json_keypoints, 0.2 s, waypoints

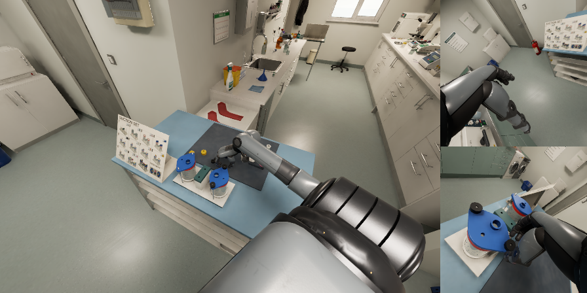R 505 -387 174, 0 0 -100, 78 62 0, 37, tips 17 20 123, 26 73 125, 6 73 125, -13 40 67. L 371 482 600, 0 0 -100, -100 0 0, 96, tips 17 13 122, 29 -106 123, 6 -107 125, -18 -107 121. Base. Head -38 45. Camera 115 -50 826, 56 -44 -71, -62 -79 0
{"right": {"points": [505.3, -387.1, 293.5, 483.1, -404.5, 173.5, 527.4, -369.4, 173.5], "thumb": [17.1, 20.1, 123.4], "index": [25.9, 72.9, 124.6], "middle": [5.6, 73.4, 124.9], "ring": [-13.1, 40.2, 66.7]}, "left": {"points": [371.3, 481.7, 720.4, 313.3, 481.7, 600.5, 429.3, 481.7, 600.4], "thumb": [16.9, 12.7, 121.9], "index": [29.1, -106.0, 123.5], "middle": [5.6, -106.9, 124.6], "ring": [-18.0, -107.0, 121.0]}, "base": [0.0, 0.0, 0.000], "head": [-0.665, 0.785]}

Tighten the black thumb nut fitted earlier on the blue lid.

{"right": {"points": [504.7, -387.8, 286.4, 482.6, -405.2, 166.4, 526.9, -370.2, 166.4], "thumb": [17.0, 20.3, 123.4], "index": [25.8, 73.0, 124.8], "middle": [5.6, 73.3, 125.0], "ring": [-13.2, 40.6, 66.4]}, "left": {"points": [371.0, 481.5, 720.6, 313.0, 481.5, 600.6, 429.0, 481.5, 600.6]}, "base": [-0.1, -0.2, 0.000], "head": [-0.663, 0.785]}
